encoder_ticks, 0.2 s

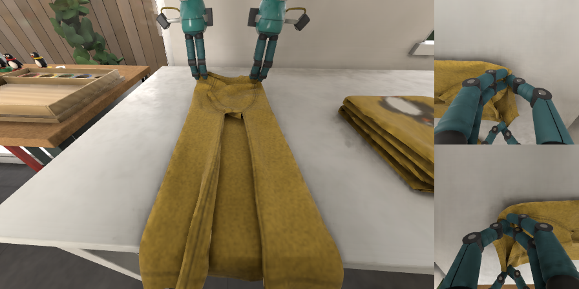R joints 102 35 -78 59 -88 80 45, 622 -80 51, 1 7 -100, -100 0 -1, 0, tips 0 -3 143, 12 8 145, -12 -1 144. L joints 98 32 -68 56 -96 85 44, 625 73 52, 1 -6 -100, 100 0 1, 0, tips 0 7 146, 12 -7 146, -12 -6 146. Torso joints 424. Base. Head 3 42. Camera 185 4 184, 74 4 -67, 5 -100 0
3207,2448,1164,2714,1046,2954,2555,0,0,-3,143,12,8,145,-12,-1,144,3168,2413,1270,2684,956,3010,2548,0,0,7,146,12,-7,146,-12,-6,146,424,0,0,2048,2083,2527

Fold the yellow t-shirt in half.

3208,2449,1165,2715,1048,2957,2556,0,0,17,131,12,-10,137,-12,-15,136,3169,2414,1271,2686,957,3013,2550,0,0,-18,131,12,13,137,-12,14,136,424,0,0,2048,2083,2527
